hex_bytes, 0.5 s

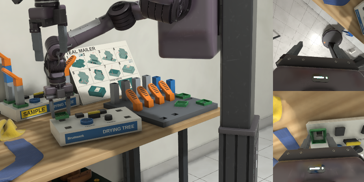R -333 527 1632, 1 100 0, 92 -1 39, 53. L -234 185 1108, 0 100 0, 36 0 93, 110. Base. Camera 616, -1 26 96, 100 4 0

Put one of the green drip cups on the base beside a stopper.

8047FE82A8048007EF8F97FF8077FD800800800000800800800
